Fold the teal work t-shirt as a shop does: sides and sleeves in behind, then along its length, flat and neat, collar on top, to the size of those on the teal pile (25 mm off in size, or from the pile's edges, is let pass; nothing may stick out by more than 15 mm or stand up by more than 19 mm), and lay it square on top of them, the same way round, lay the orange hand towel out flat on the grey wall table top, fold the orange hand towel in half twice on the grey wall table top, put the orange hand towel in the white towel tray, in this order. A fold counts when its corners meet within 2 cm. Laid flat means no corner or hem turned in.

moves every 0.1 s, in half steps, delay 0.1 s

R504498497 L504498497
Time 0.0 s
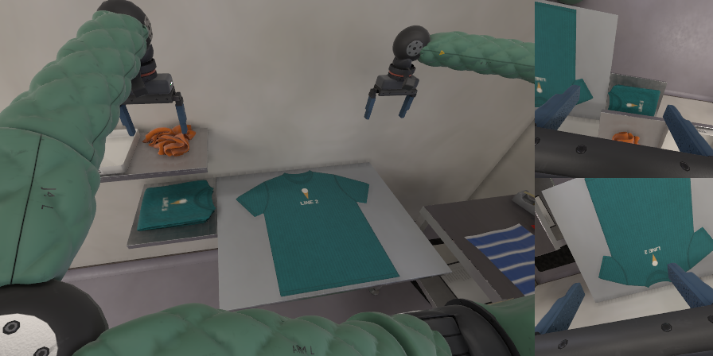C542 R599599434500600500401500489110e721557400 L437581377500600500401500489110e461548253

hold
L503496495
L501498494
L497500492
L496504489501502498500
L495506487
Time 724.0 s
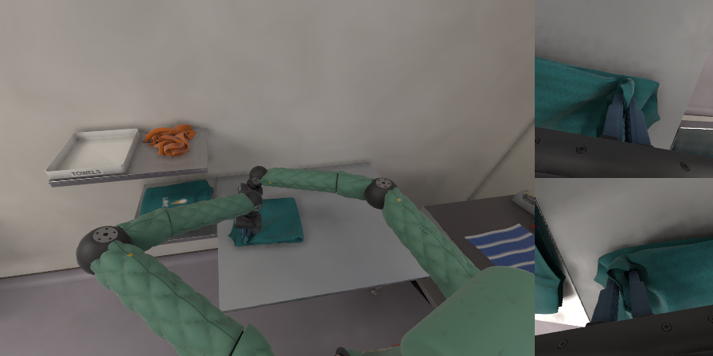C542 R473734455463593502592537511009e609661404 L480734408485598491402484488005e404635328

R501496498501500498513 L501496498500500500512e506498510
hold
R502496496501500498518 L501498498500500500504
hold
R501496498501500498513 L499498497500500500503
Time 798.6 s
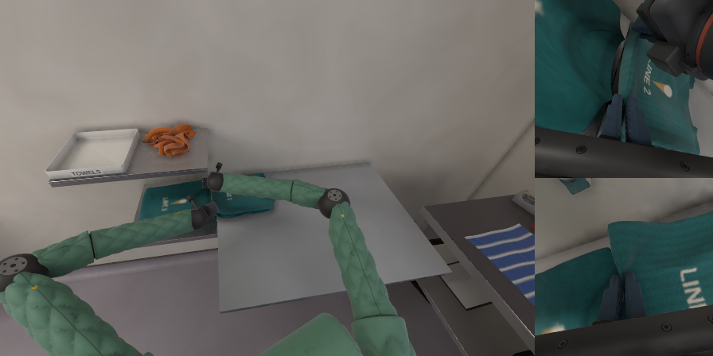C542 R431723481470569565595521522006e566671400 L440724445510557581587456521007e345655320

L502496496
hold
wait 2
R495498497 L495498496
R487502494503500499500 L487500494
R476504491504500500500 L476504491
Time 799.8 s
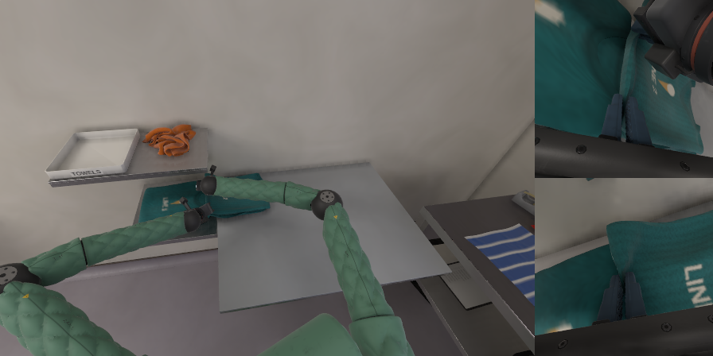C542 R424725479471567568596519523006e559672399 L432726444510557581587455520007e341657314

hold
hold
B500501500
B499505500
B499511500
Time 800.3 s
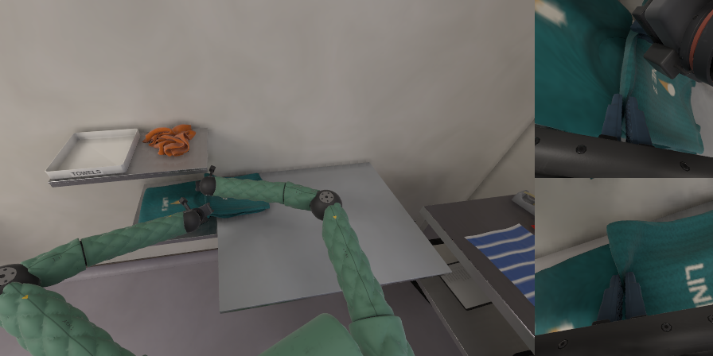C542 R424725479470567568595519523006e558672399 L432726444510557581587455520007e340657314

B498519500
L497498496 B496527500
B495535500
B495541500
B495546500
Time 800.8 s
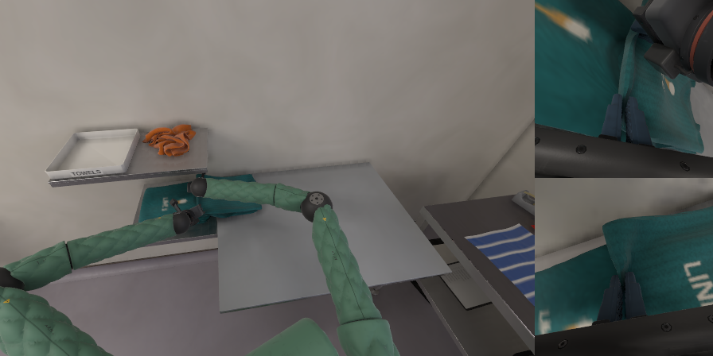C542 R410725476470567568595519523006e543672396 L419726440510557582587455521007e324658309

B494548500
B493550501
B493551501
B494551501
B494548500
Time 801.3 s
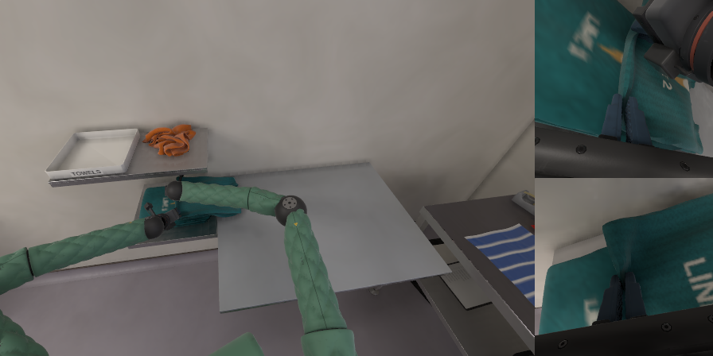C542 R385725470470567568595519523006e518672390 L393726435510557582587455521007e299657304

B494544500
B495539500
B496532501
B497524501
B498516500
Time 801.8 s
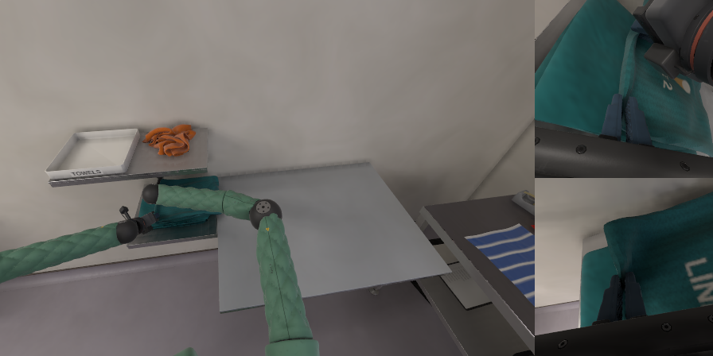C542 R365725465470567568595519523006e500672386 L373726430510557582587455521007e281657300

B499508500
hold
hold
hold
hold
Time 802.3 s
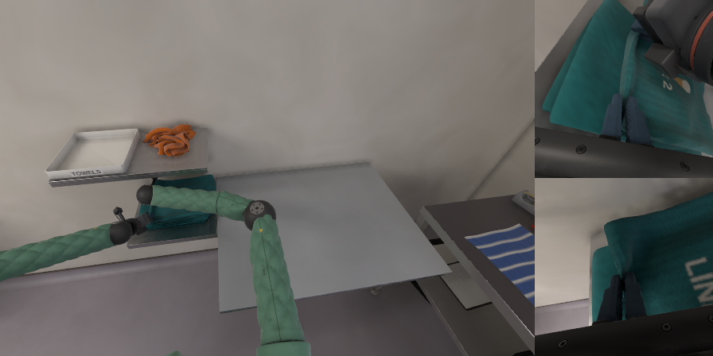C542 R362725465470567568595519523006e497672385 L370726429510557581587456521007e279657299

hold
hold
hold
R497496496 L497496496
R492496494 L492496494
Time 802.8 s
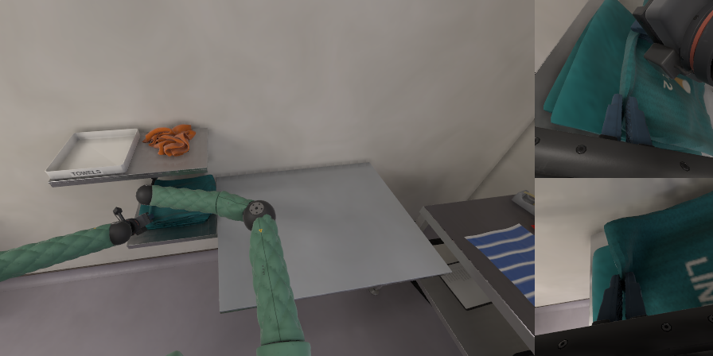C542 R362725464470567568595519523006e497672385 L370726429510557581587455521007e279657299

R485498490 L485498490500500500500
R480498491 L480498491e488524488
R478500490 L478498490e488530488
R478502490 L478500490e488528488
R480504491 L481502489
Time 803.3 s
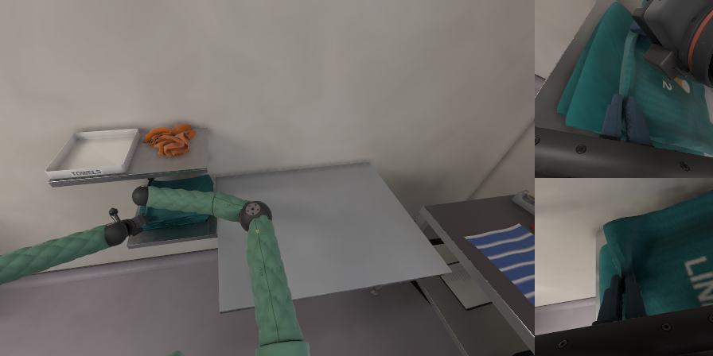C542 R357726463470567568595519523006e492673384 L365726428510557582587455521007e275662293

R482506491 L483506490
R486508493 L486508491
R489506495 L490506493
L495504496
R499502497
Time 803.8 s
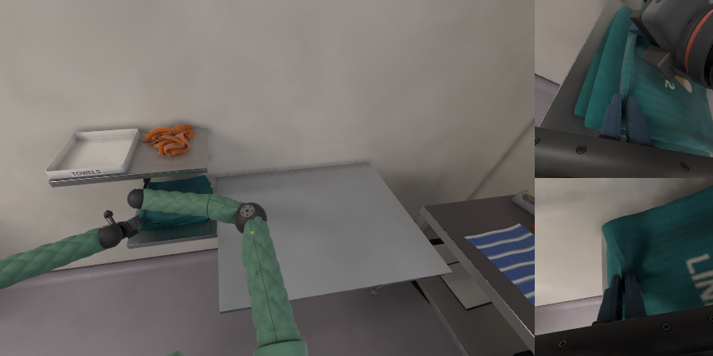C542 R353728461470567568595519523006e489674384 L361728426510557582587455520008e273664290

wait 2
L499504497
R496500498500500500505 L497504496499500502503
R495500497 L493506497
R491500496499500502512 L491506496499500502510
R493500497 L493506497
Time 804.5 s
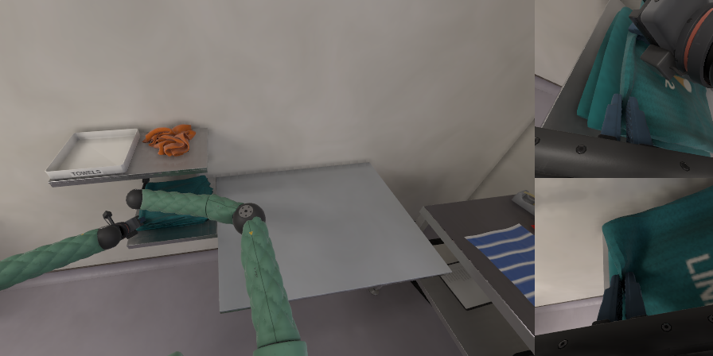C542 R352728461471567568596518523018e487674384 L360728426511556582587454520016e273665289

R495498496499500502507 L495504496497500501508
R495498496 L494504495
R493498497 L491504496497498501504
R487498494 L486504493499498502500
R481498493500500500503 L479506492
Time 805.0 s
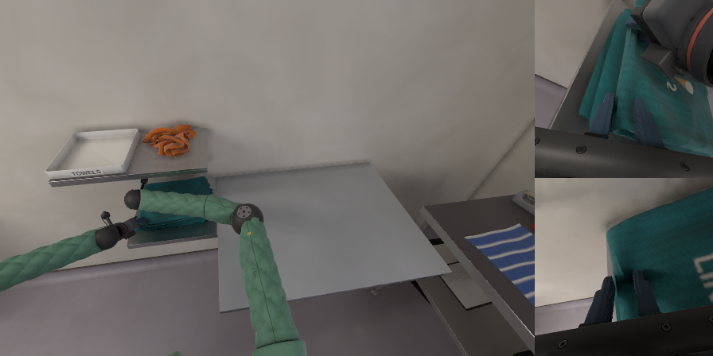C542 R350728460470567568595519523026e485675383 L359728425511556582587455520026e272666287

R479498492 L475506493
R478498494 L475506493
R478498494 L477506493
R479496492 L477504492
R480494491 L478502490
